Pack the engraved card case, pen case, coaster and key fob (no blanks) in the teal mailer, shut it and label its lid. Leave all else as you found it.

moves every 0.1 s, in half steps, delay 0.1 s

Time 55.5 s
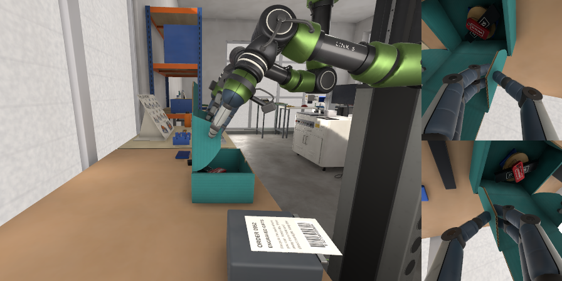C513 R500521427460581457539472412000t500491645i512507646m488508646e611485464 L504521369454581538473528408000t500509645i512492646m488493646e621484359

R532520482495532534500 L531520523501468534500i500508496m500501500
R535526485495526539500t500507497i500494498m500495498 L533524519500474540500
R536530490493520543500 L536528516500482543500
R536536492493512546500 L537534512500488545500
R534540496494504548500 L535538509498496547500
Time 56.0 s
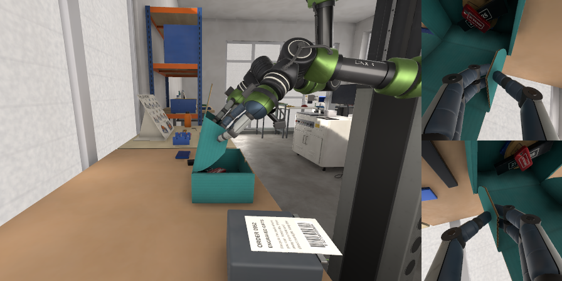C513 R506525424432565466525477406000t500492645i512508646m488508646e621482476 L509525372428565525486523404000t500509645i512492646m488493646e638486359

R533544501497498548500 L534540505497502548500
R530544503500490545500t500506498i500493497m500495497 L531542502493510546500
R525544507504484541500 L527540497489516542500
R521542511509478537500 L523538496485524537500
R516536510511478528500 L517530495485522529500
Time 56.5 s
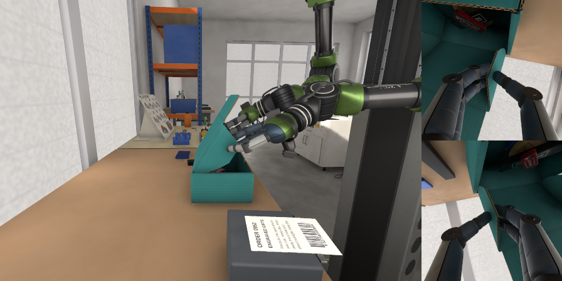C513 R512532425416540463535487407000t500492644i512508646m488508646e625478485 L515532372412540526477513403000t500509645i512492646m488493646e650486356

L513522499490516516500
R505512503504492507500t500505498i500491496
hold
hold
Li500509496
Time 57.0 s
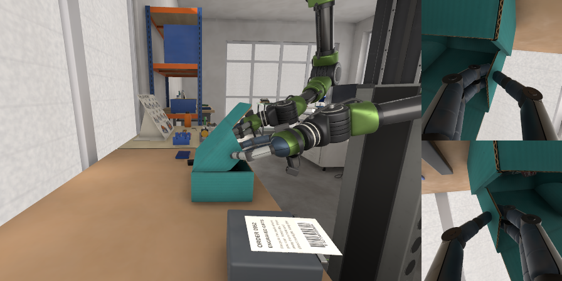C513 R514535426416533458543494410000t500492644i512509647m488508646e627478485 L517536371411533532468505405000t500509645i512492646m488493646e652486356

Lt500494498i500507497
R502504499 Lt500498499i500502499m500501500
L501500502t500501500i500499500m500499500
Ri500490495m500495498 Lt500502500i500498500m500498500
L506496500t500503500i500497500m500496500
L525490492t500504500i500495500m500495500
L548482485t500511499i500489500m500488500
L562478480502498499500t500511499
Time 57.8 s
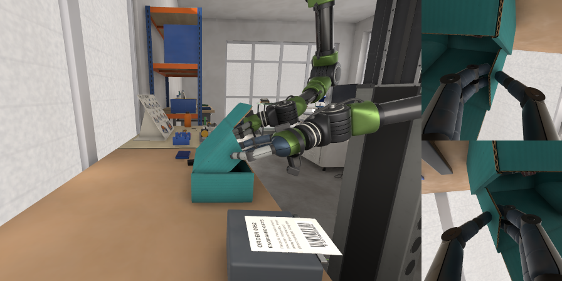C513 R514535426416533457543494410000t500492644i512509646m488508646e627478485 L519535371411533532468505405009t500514646i512488646m488489646e656485355

L564474481509492498500t500507500i500492501
L553472493522480494500
L542470511536468490500
L535462533551462485500i500499500m500499500
Rt500504499i500489495 L532456554561462481500
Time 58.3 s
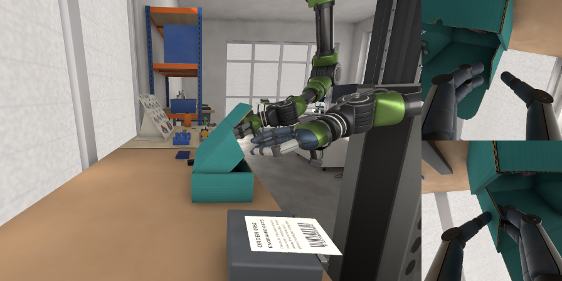C513 R514535426416532457543494410000t500492644i512509646m488508646e627478485 L531529369409533525481519404027t500523645i512479647m488479646e665483351

L528448571569466479500
L523446581572470479500
L517444589573472481500
L511446591573472481500
L504448592573472481500
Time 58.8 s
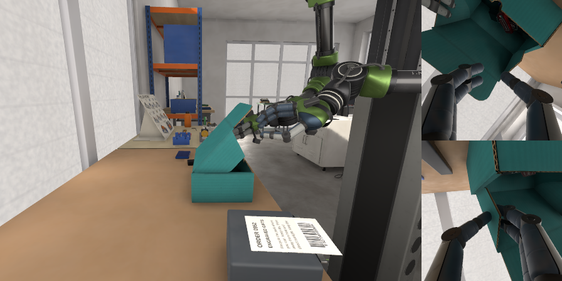C513 R514535426416532457543494410000t500492645i512508646m488508646e627478485 L536518384408535519509565424027t500523645i512479647m488479646e661484347

Rm500496499 L500450594572472479500
L491452593572470479500
L486456593569466479500
L475464589567464479500
L463472586562462480500
